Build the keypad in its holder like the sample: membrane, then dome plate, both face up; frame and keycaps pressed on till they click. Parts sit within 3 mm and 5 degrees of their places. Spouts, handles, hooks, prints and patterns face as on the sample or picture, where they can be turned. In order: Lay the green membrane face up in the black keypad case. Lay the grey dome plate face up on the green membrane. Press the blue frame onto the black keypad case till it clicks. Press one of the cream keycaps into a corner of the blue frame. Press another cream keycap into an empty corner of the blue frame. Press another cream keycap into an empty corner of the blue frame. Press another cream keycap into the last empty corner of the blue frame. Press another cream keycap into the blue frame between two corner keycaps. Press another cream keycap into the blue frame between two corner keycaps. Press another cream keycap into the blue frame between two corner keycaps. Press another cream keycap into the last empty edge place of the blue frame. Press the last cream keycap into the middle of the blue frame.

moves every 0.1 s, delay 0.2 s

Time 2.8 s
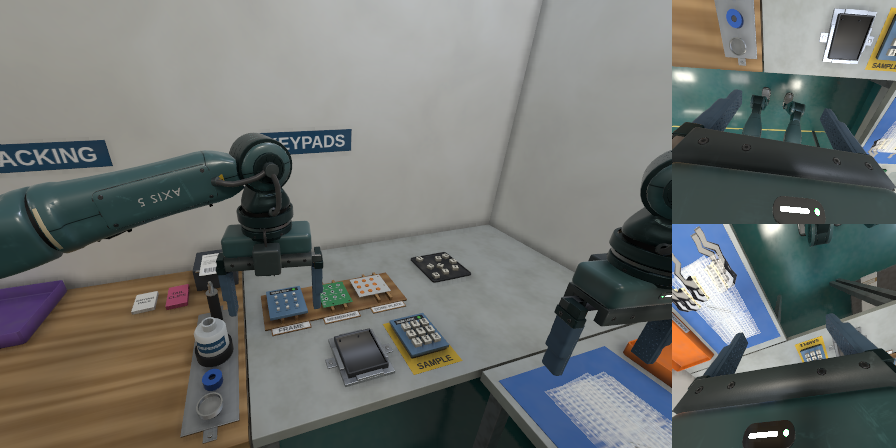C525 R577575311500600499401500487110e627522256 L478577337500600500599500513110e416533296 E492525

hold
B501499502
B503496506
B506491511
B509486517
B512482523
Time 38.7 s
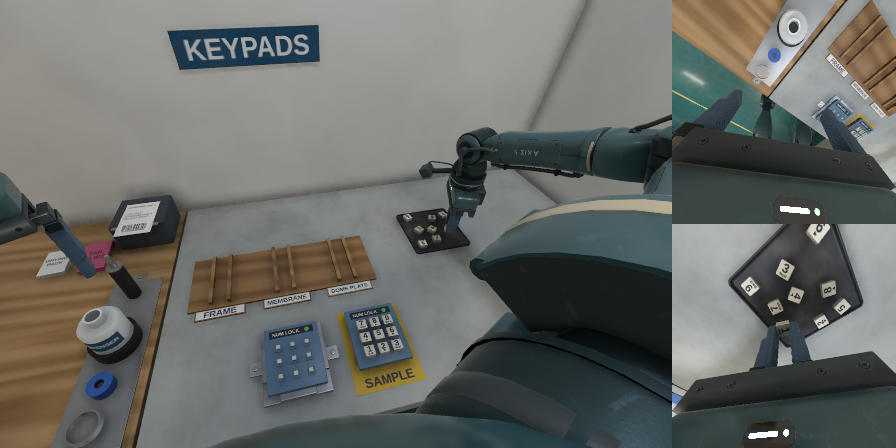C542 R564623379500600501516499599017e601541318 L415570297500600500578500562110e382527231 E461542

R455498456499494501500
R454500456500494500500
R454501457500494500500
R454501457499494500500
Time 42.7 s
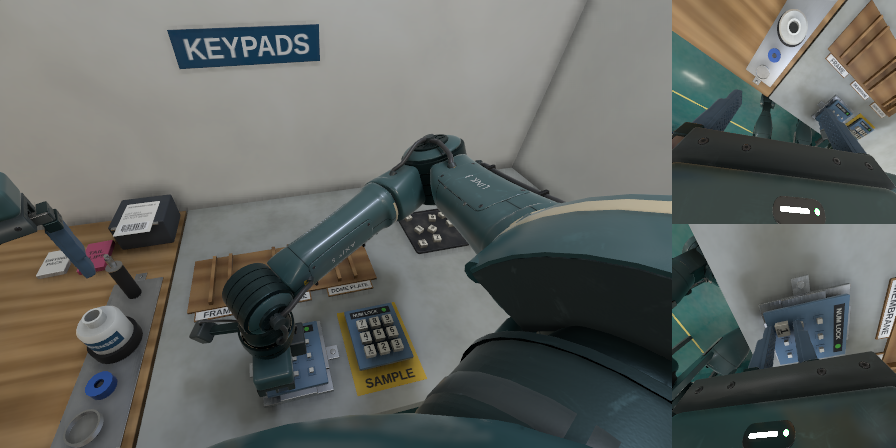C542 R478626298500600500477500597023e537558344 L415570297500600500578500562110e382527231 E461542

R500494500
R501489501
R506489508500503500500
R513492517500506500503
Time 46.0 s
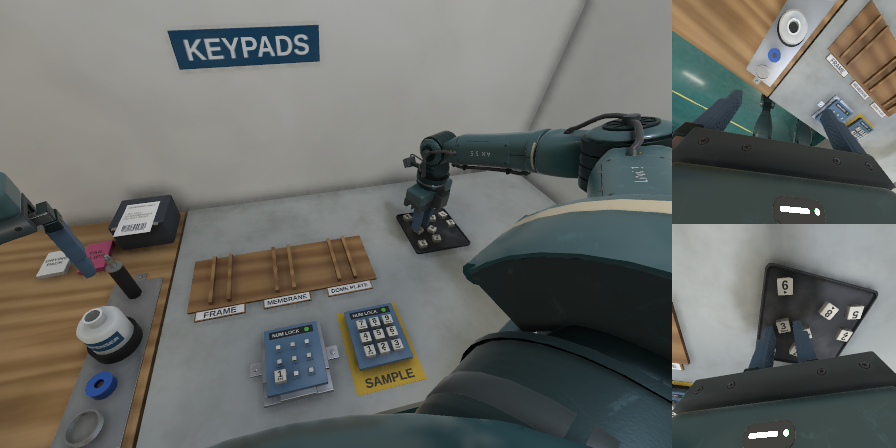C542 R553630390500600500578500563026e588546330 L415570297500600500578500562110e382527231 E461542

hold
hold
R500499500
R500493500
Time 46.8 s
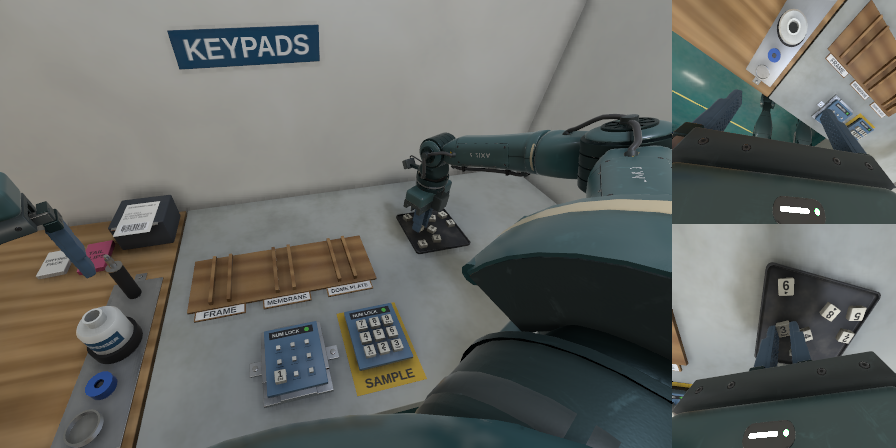C542 R553628390500600500578500563017e589545329 L415570297500600500578500562110e382527231 E461542

R467486454500507500500
R463491448500508500500
R461495445499508501500
R460498444499508501500
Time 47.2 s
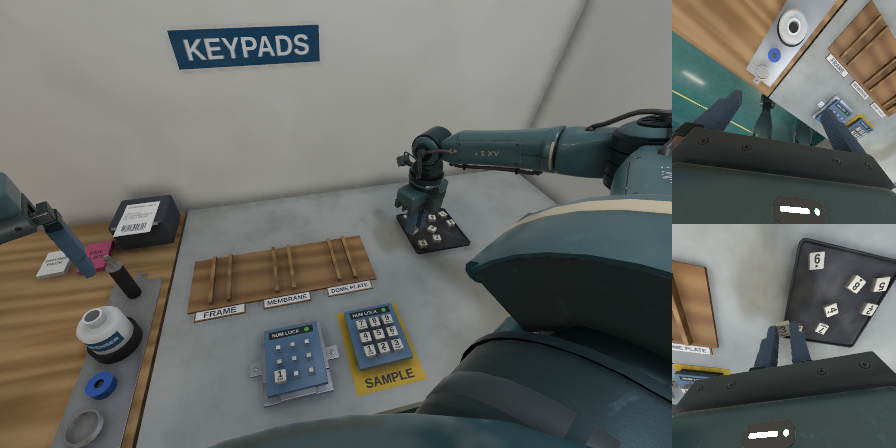C542 R544622377500600501582499557017e593543326 L415570297500600500578500562110e382527231 E461542

R460500444499508500500e494500507
R460501444499508500500e487501512
R460500445500508501500
R460500444500509501500
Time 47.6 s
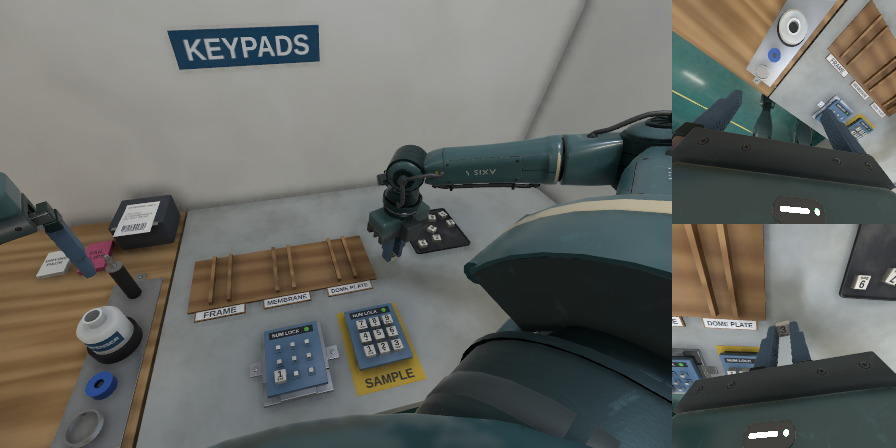C542 R525621351501600500589499546017e592543327 L415571297500600500578500562110e382527231 E461542

R461501444499509500500
R460501444499508500500
R460502445499508500500e450514525
R461502446500509501500e443516522
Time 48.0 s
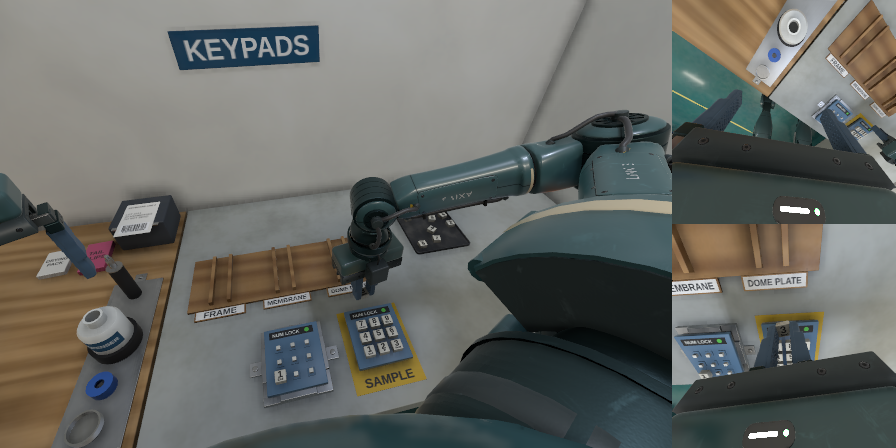C542 R511621330500600500593500537017e583546333 L415571297500600500578500562110e382527231 E461542

R464503449500508501500e440517517
R473504460499506500500
R482504474499504500500
R491502488
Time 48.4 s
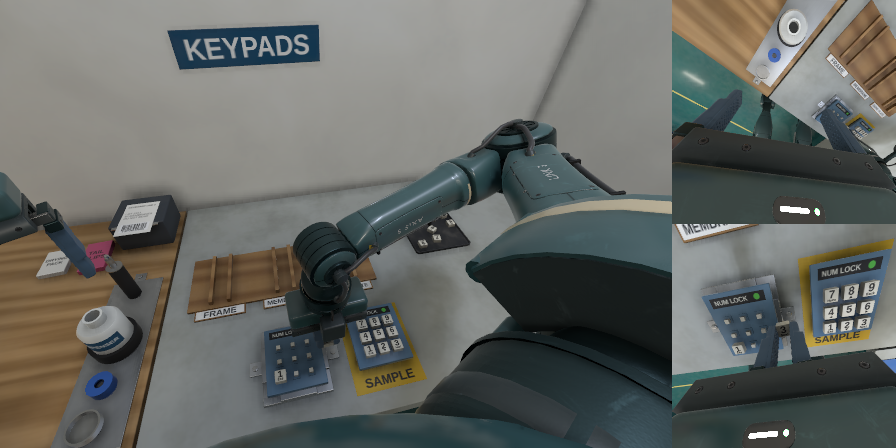C542 R493621305500600501597500525017e555555343 L415570297500600500578500562110e382527231 E461542

hold
R500500500
hold
hold
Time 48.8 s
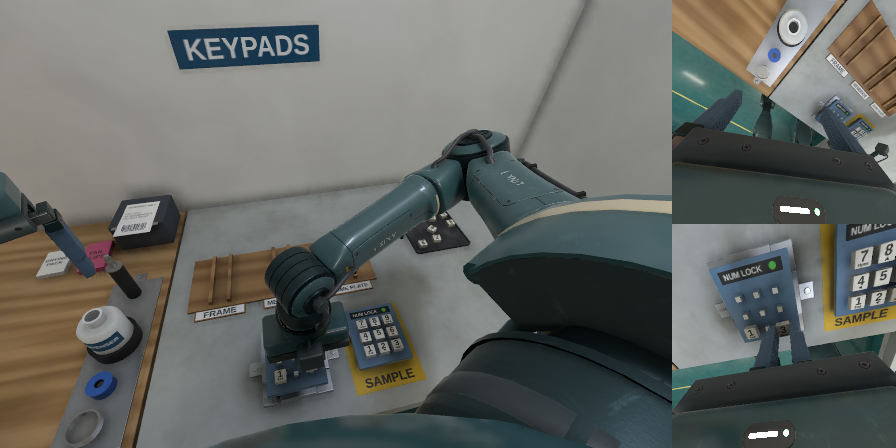C542 R490622301500600500597500523017e551556344 L415570297500600500578500562110e382527231 E461542

R500503499
R500507499500501500500
R500508499
R500507499
R500507500
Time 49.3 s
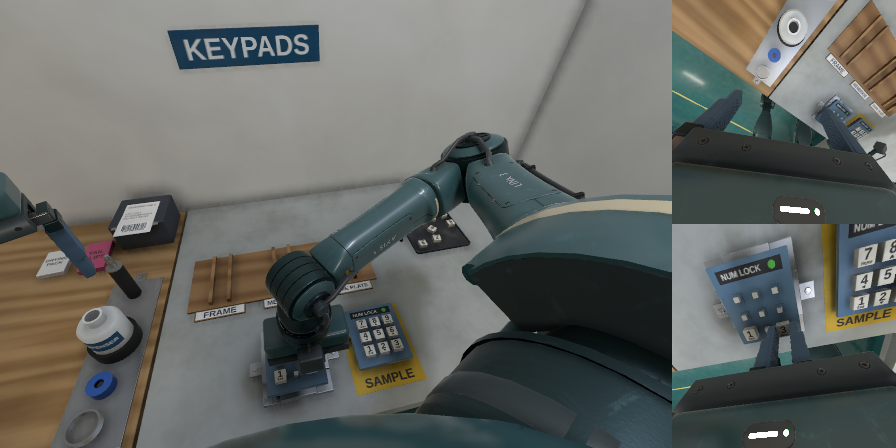C542 R490624300500600500598500522017e551558343 L415570297500600500578500562110e382527231 E461542

R500507501
R500509501
R501512501
R500512501
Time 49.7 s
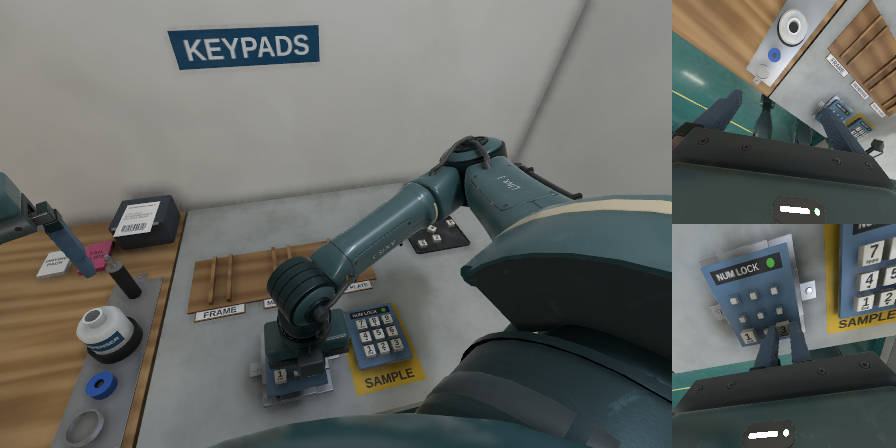C542 R490626300500600500598500522017e550559343 L415570297500600500578500562110e382527231 E461542

R500513501500500500500
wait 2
R500507501
R500502501500500500510
R500501501500500500506
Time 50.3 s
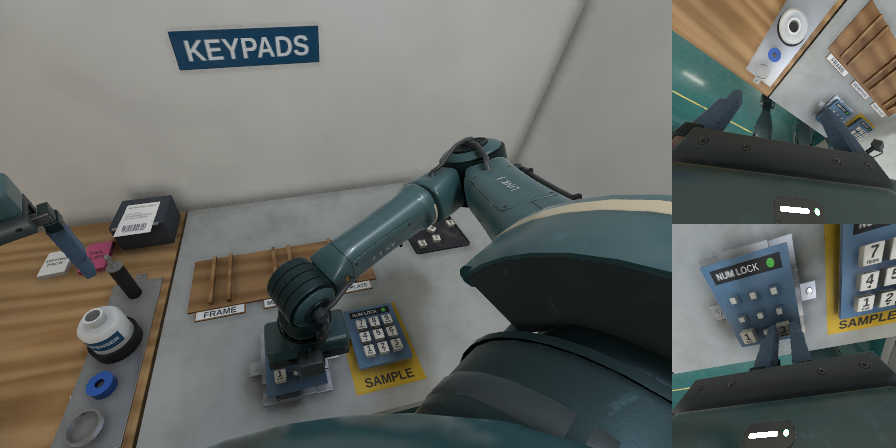C541 R490626300500600500598500522017e550559343 L415570297500600500578500562110e382527231 E461542

hold
hold
R500498500
R500494500
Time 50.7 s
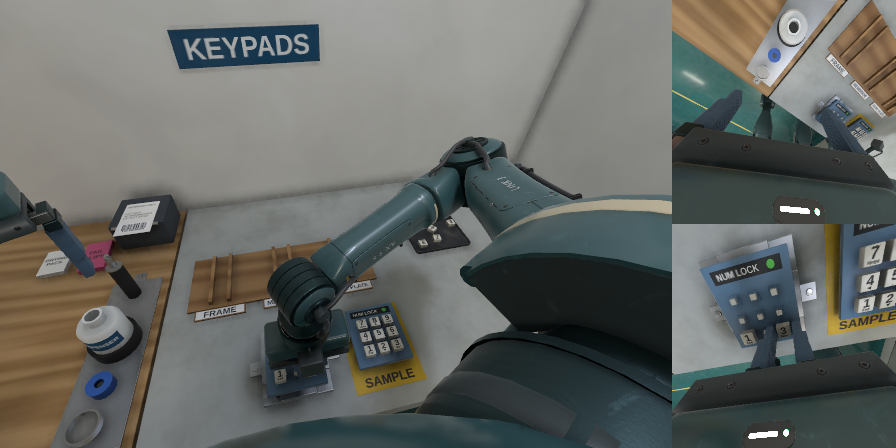C542 R490626300500600500598500522023e551559343 L415570297500600500578500562110e382527231 E461542

R501489501
R505489507500500500503
R511492516
R523494529
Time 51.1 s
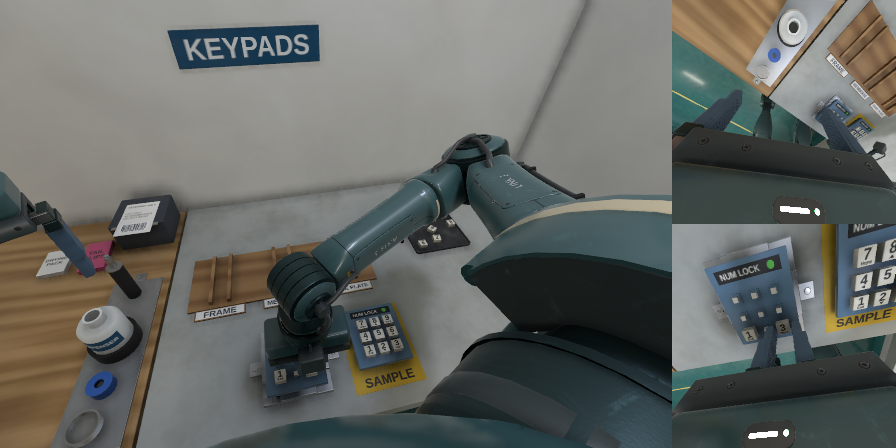C542 R490623301500600500598500522023e551558343 L415570297500600500578500562110e382527231 E461542

R533495539e555479488
R538497545
R540498548
R539499548
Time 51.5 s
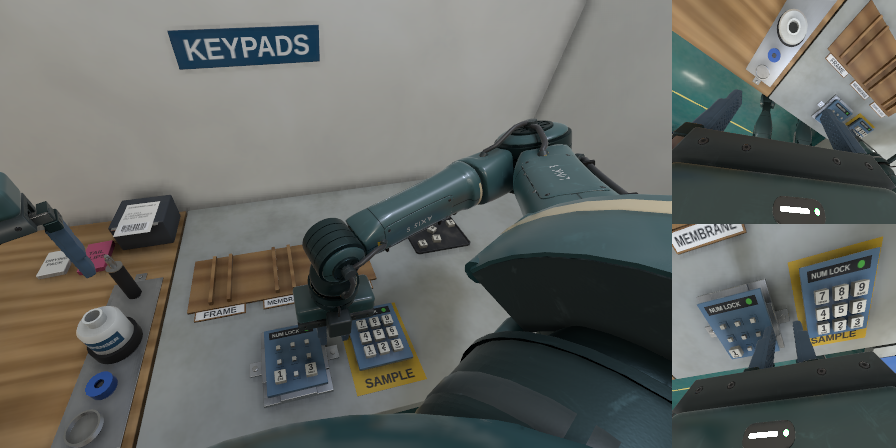C542 R501621314500600500598500522026e567552341 L415570297500600500578500562110e382527231 E461542

R539500548
R539500548
R539500548500500499500
R539500548
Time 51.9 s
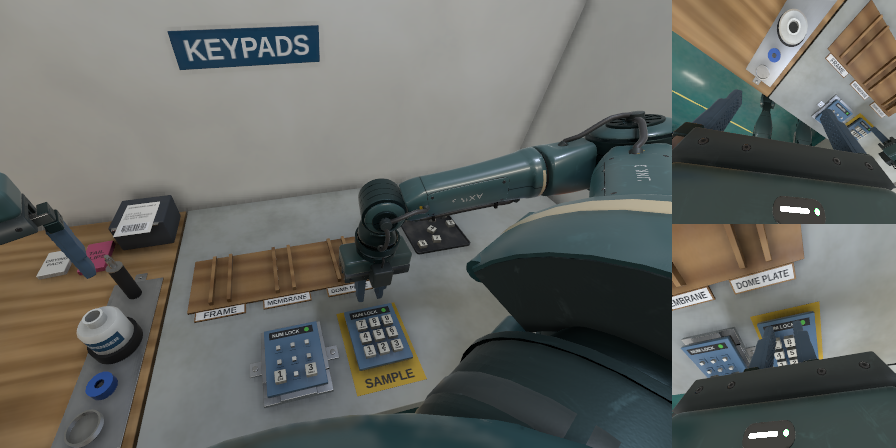C542 R520621337499600500598501522026e591544327 L415571297500600500578500562110e382527231 E461542

R540500548
R540502548
R538503547
R538507547
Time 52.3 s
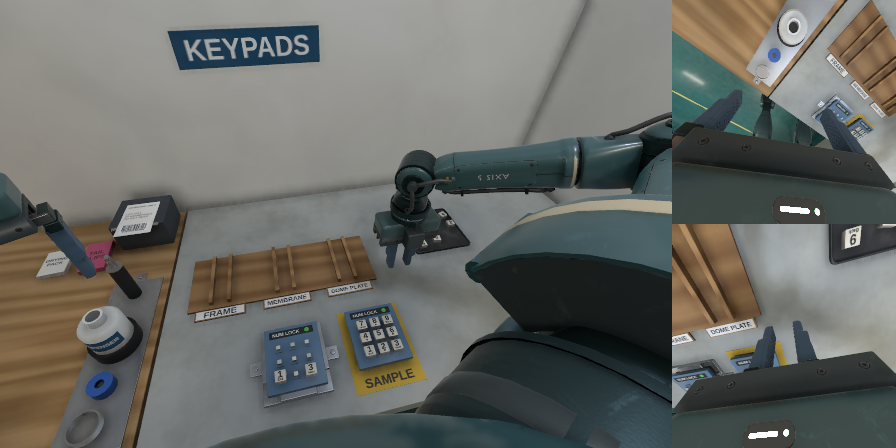C542 R534621355500600499598500522026e597542322 L415571297500600500578500562110e382527231 E461542

R536511544
R527515533
R517517522501500499500
R508512510
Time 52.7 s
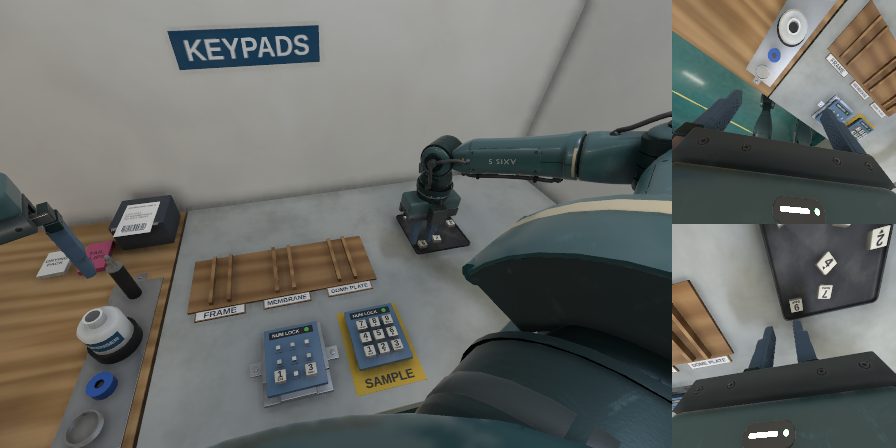C542 R551625375499600499598501522026e597542323 L415571297500600500578500562110e382527231 E461542

hold
hold
hold
R500505500
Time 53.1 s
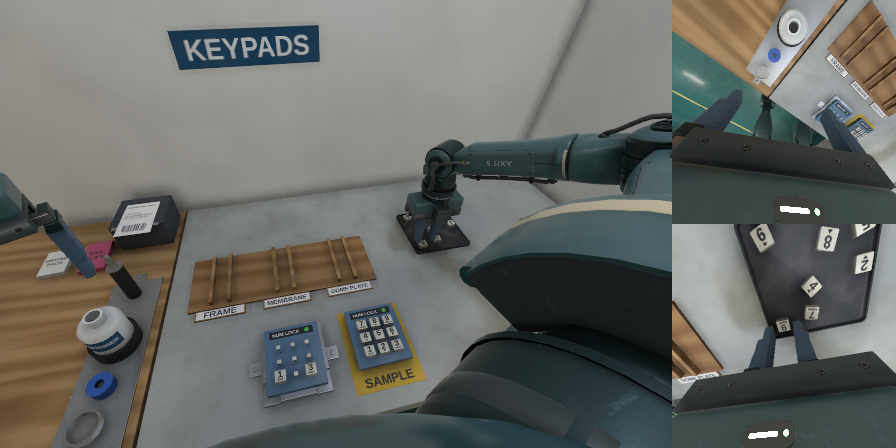C542 R553628378500600500598500522026e596543324 L415571297500600500578500562110e382527231 E461542

R499510499
R499511499
R500509500500500500483
hold
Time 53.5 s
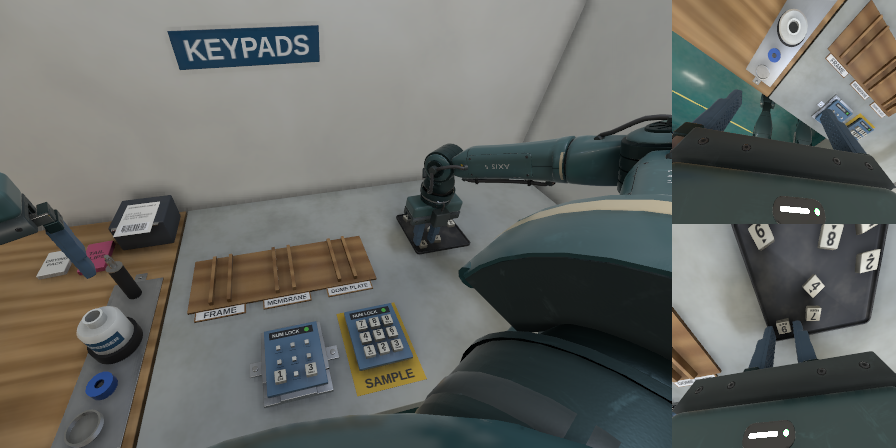C542 R553631378500600500598500522026e595544324 L415571297500600500578500562110e382527231 E461542

hold
hold
hold
R499494500
R499487499500499501500
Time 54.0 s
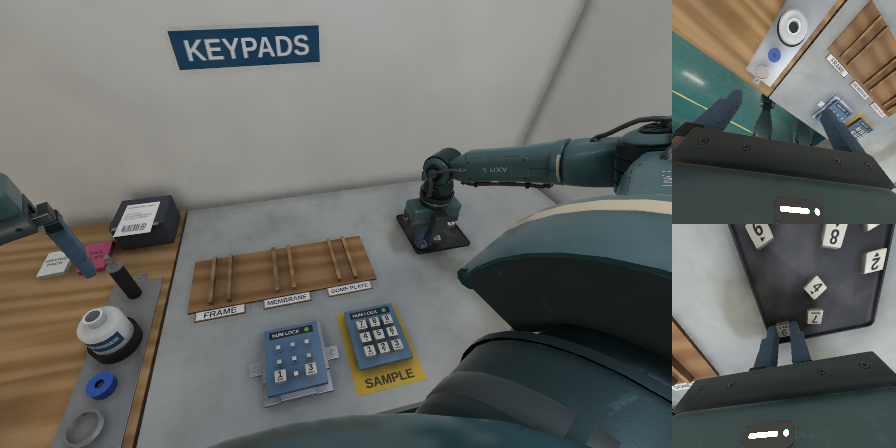C542 R553632378500600500598500522017e595544325 L415571297500600500578500562110e382527231 E461542

R496481496500494500500
R491479491500488500500
R482481483500477500500
R476486476500467500500
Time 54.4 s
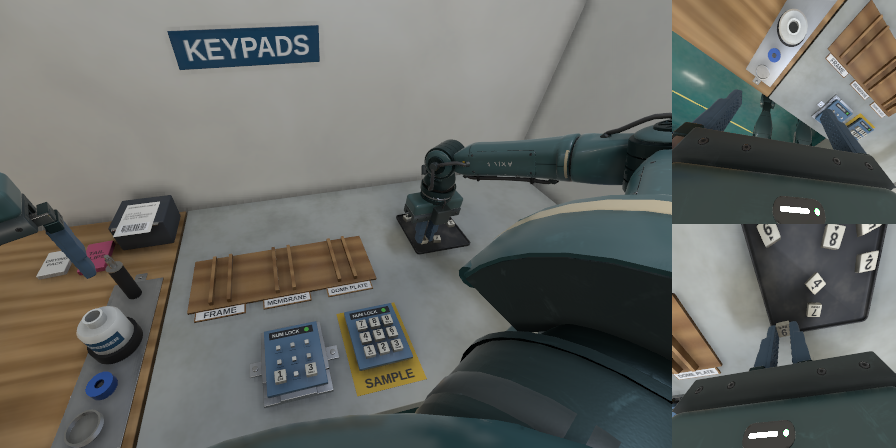C542 R551625376500600500595500530017e597542323 L415571297500600500578500562110e382527231 E461542

R472491473500462500500
R471495472499460500500
R470498471499460500500
R470500471500460500500
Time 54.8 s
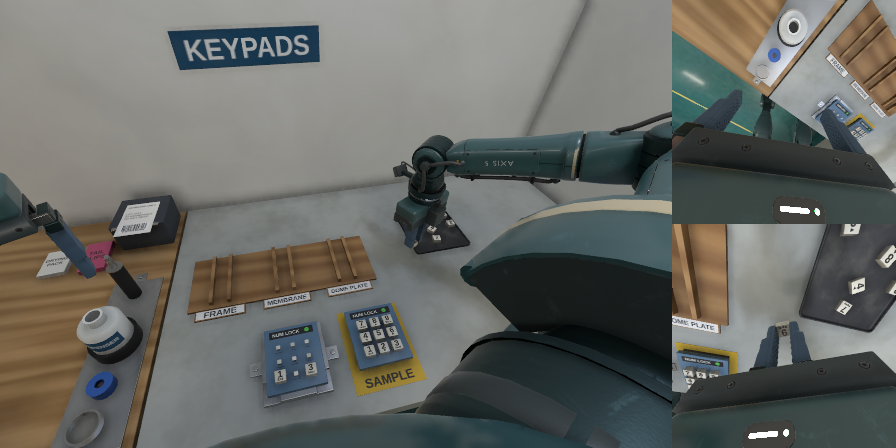C542 R540621365500600500567500574017e597542322 L415571297500600500578500562110e382527231 E461542

R471500471500460500500
R471500471500460500500e490501511
R471500472500460500500e487501512
R470500472500459500500e484502514
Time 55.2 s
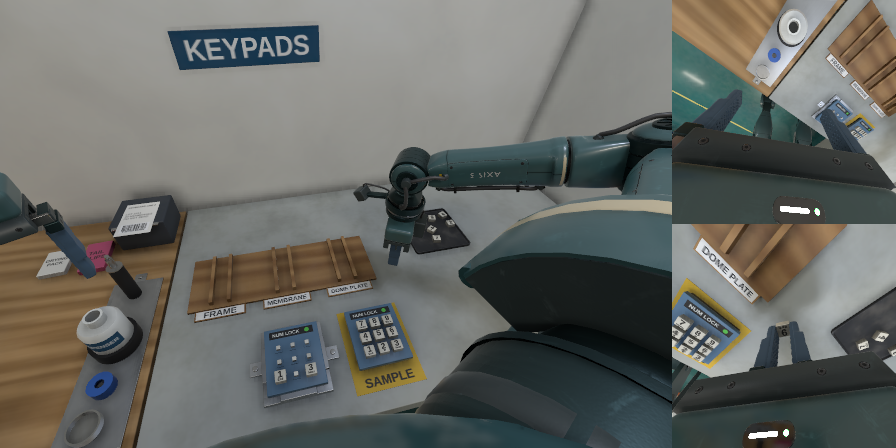C542 R529621354500600500521500598017e595543324 L415571297500600500578500562110e382527231 E461542

R471501471499460499500
R471500471499460499500
R471500471500461500500
R470500471500461501500
